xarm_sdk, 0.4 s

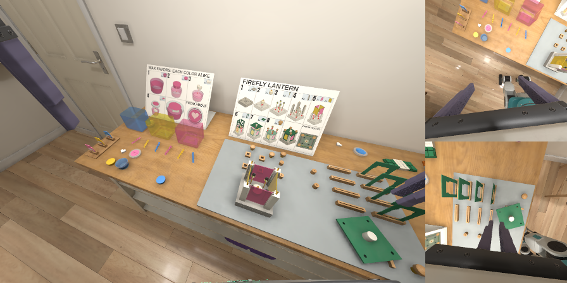R 289 -515 169, 0 1 -100, -93 38 0, 18. L 331 290 403, 0 0 -100, 18 -98 0, 128. Base. Camera 151 -3 543, 70 -3 -72, -4 -100 0
right.set_servo_cartesian([289.1, -515.3, 169.4, 179.8, 0.8, -112.1])
right.set_gripper_position(119)
left.set_servo_cartesian([330.6, 290.3, 403.3, -179.9, 0.2, 10.5])
left.set_gripper_position(850)
base.move(0.0, 0.0, 0.0)

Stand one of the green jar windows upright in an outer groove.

right.set_servo_cartesian([278.7, -594.5, 145.8, 180.1, 0.0, -112.2])
left.set_servo_cartesian([330.7, 290.2, 403.2, -179.9, 0.2, 10.5])
